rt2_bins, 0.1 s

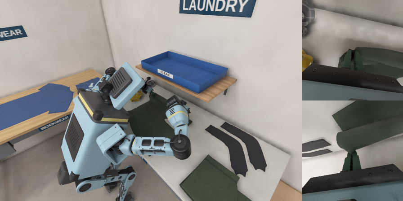R 624 -258 139, 70 1 -71, -1 100 0, 4. L 603 129 107, 63 0 -78, 0 -100 0, 10. Base. Camera -60 -795 860, 46 66 -59, 80 -60 -6

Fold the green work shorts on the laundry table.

0 121 127 139 128 130 128 243 123 128 134 128 129 128 243 128 128 128
